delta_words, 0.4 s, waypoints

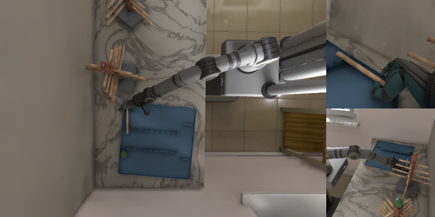R -183 1098 -54, -20 89 -42, -98 -21 1, 10, tips 15 23 91, 15 55 91, 5 37 62. Base. Camera 1106, 3 100 -3, 100 -3 0

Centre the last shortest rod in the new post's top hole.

R down 2 tipaway 0 close 8t500505500i501492501m500500500 B500500500
